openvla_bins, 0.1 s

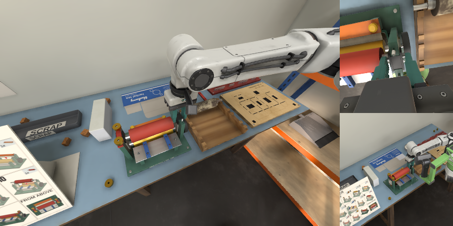R 34 12 434, 0 64 76, 92 -30 25, 32. Base. Head -25 50. Camera 478, 0 -64 -76

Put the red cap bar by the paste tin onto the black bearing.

128 126 125 128 128 128 87 128 128 128 128 128
